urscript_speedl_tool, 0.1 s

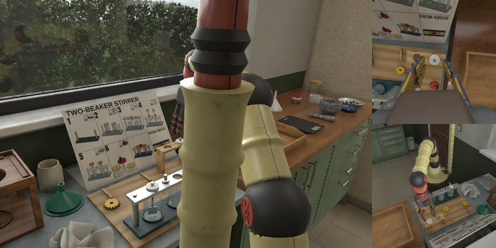R 0 426 1001, -16 98 13, 64 0 77, 50. Base. Camera 601, 1 38 93, 100 -4 0

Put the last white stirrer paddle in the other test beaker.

speedl(in_tool([-0.002, -0.005, -0.004, 0.00, 0.00, 0.00]), a=5)
rq_move(157)
set_base([0.000, 0.000, 0.00])
